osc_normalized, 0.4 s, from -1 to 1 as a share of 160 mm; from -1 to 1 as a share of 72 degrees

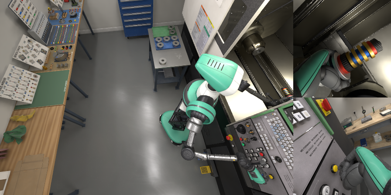R 577 -321 390, 78 47 -42, 52 -86 -1, 0, tips 21 44 80, 18 47 124, 6 44 75, -10 40 66, -23 38 60. L 730 502 312, 59 55 59, -48 -34 81, 52, tips 19 -19 123, 22 -90 125, 4 -82 125, -11 -87 121, -27 -90 108. Base. Camera -149 -629 1361, -24 35 -90, 84 54 -2

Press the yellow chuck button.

[0.000, 0.000, 0.000, 0.000, 0.000, 0.000, 1.00, 0.000, 0.000, 0.000, 0.000, 0.000, 0.000, 0.000, 0.000, 0.000, 0.000, 0.000, 0.000, 0.000, 0.000, 0.000, -0.041, 0.055, -0.013, 0.000, 0.000, 0.000, 0.23, 0.000, 0.000, 0.000, 0.000, 0.000, 0.000, 0.000, 0.000, 0.000, 0.000, 0.000, 0.000, 0.000, 0.000, 0.000, 0.000, 0.000, 0.000]
